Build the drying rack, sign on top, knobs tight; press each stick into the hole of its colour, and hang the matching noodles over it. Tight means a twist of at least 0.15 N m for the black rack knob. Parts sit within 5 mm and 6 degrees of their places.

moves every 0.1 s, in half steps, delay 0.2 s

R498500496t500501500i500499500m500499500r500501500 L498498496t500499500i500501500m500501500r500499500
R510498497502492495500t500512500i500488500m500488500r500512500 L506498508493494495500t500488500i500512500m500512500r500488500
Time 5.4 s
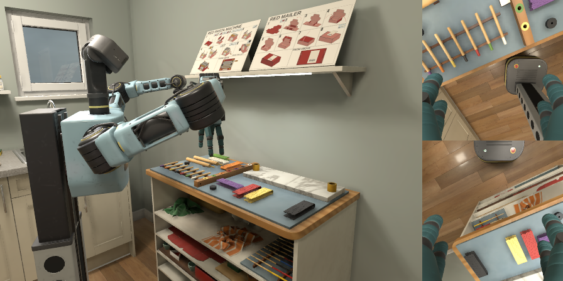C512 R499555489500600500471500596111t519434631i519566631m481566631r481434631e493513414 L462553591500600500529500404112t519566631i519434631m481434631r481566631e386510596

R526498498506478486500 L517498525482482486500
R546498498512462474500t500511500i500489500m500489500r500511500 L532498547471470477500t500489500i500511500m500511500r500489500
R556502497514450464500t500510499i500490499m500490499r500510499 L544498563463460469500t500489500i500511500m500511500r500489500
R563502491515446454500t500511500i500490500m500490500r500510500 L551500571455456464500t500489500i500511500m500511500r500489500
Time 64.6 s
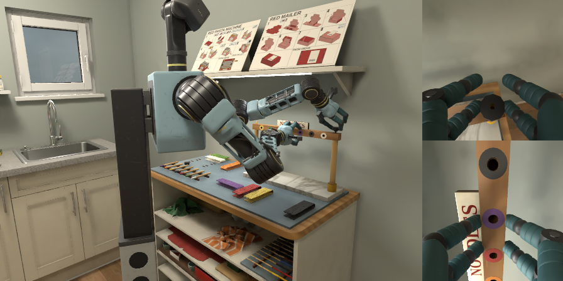C512 R594556560570499571501600500020t519483630i519519631m481519631r481482631e537559447 L627543531565566536549499413022t519519631i519481631m481480631r481520631e527532545

hold
hold
L500502500
L500506500503504501500m500522492
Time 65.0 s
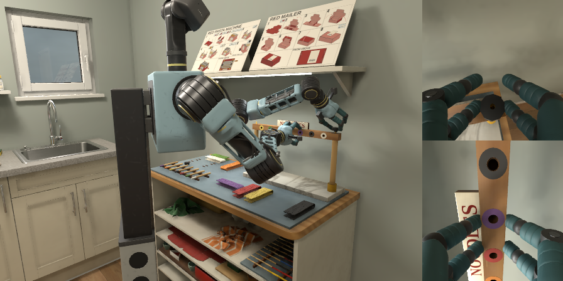C512 R594556560570499571501600500020t519483630i519519631m481519631r481482631e537559447 L627543531565566536549499413022t519519631i519481631m481480631r481520631e528531546

L499506498503518501500
L497504499500538500500r500478491
L498502501500568500500m500522491
L498500501498596501500
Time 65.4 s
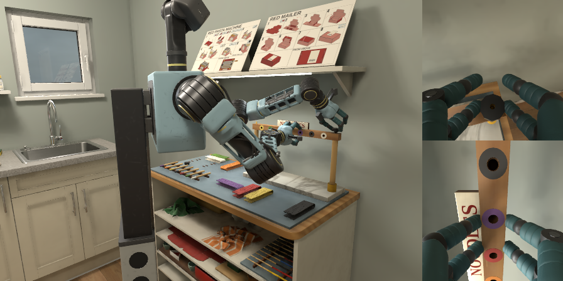C512 R594556560570499571501600500020t519483630i519519631m481519631r481482631e537559447 L627544530568566531541500409022t519519631i519481631m481480631r481520631e527533548

L498502501500618500500
L498500501498628501500
L500500500499630498500m500523491r500477491
L502498499497622499500
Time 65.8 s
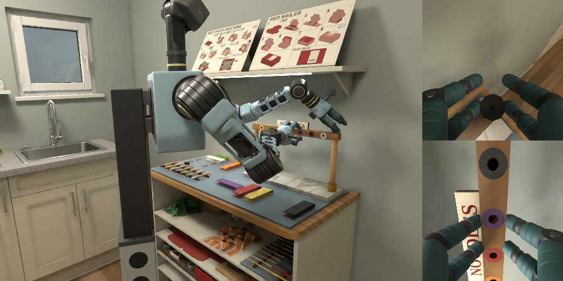C512 R594556560570499571501600500020t519483630i519519631m481519631r481482631e537559447 L627544529572568484478501402022t519519631i519481631m481480631r481520631e521537561

L502498499496602497500
L498498496496578497500
L496498496496548497500
Lr500476491
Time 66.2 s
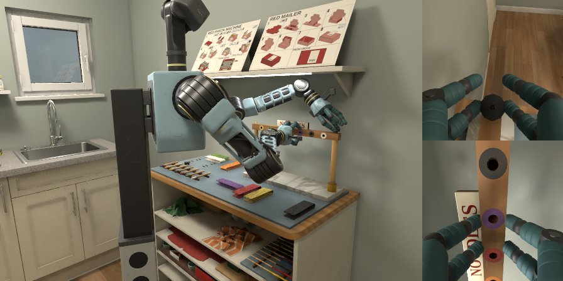C512 R594556560570499571501600500020t519482630i519519631m481519631r481482631e537559447 L627544528549567443424500435022t519519631i519481631m481480631r481520631e526526559

hold
Lm500523490
Lr500476490
L497498499500496500500t500507500i500494500m500518492r500482492
